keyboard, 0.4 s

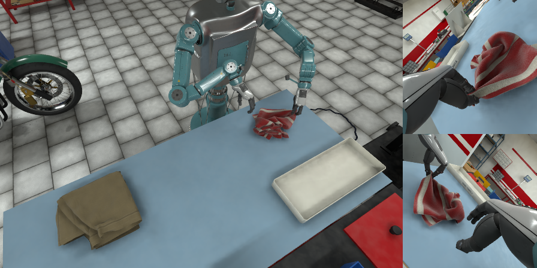R 209 834 785, 6 99 -8, 61 -10 -78, 55, tips 15 12 125, 21 82 126, 4 82 125. L 484 900 801, -1 100 -5, 17 5 98, 0, tips 16 -35 125, 22 -50 126, 2 -48 124. Base. Camera 956, -2 81 59, 100 2 0

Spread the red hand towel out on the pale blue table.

L> a4 r43 w15 k1 q10
